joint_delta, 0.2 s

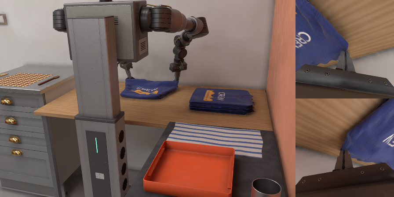R joints 79 24 -109 68 -48 -5 94, 656 -206 79, 25 16 -96, -64 76 -4, 3. L joints 79 17 -108 65 -51 -6 98, 655 149 78, 24 -16 -96, 64 77 4, 3. Torso joints 841. Base. Camera -1279 -640 628, 89 30 -33, 31 -95 -4

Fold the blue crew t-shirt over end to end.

R520505488537480496475497 L527500473540488501487497 B500500500
